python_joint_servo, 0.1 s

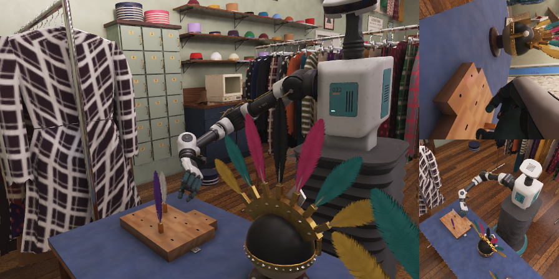R joints -14 64 83 -56 50 44, 427 -410 96, 63 -1 -78, 8 100 5, 16, tips 15 25 125, 15 68 125, 7 43 74, -10 40 66, -21 39 59. Torso joints 332. Base. Camera 1060 316 506, -71 -67 -21, -68 74 -5
arm.servo_j([-0.241, 1.126, 1.452, -0.972, 0.864, 0.773])
arm.gripper.move(0.016)
arm.move_thumb(0.015, 0.025, 0.125)
arm.move_index(0.015, 0.068, 0.125)
arm.move_middle(0.007, 0.043, 0.074)
arm.move_ring(-0.010, 0.040, 0.066)
arm.move_little(-0.021, 0.039, 0.059)
torso.move(0.332)
base.move(0.000, 0.000, 0.000)

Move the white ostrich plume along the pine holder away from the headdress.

arm.servo_j([-0.219, 1.152, 1.509, -1.066, 0.899, 0.969])
arm.move_index(0.015, 0.068, 0.126)
arm.move_middle(0.007, 0.043, 0.073)
arm.move_ring(-0.010, 0.041, 0.066)
arm.move_little(-0.021, 0.039, 0.060)
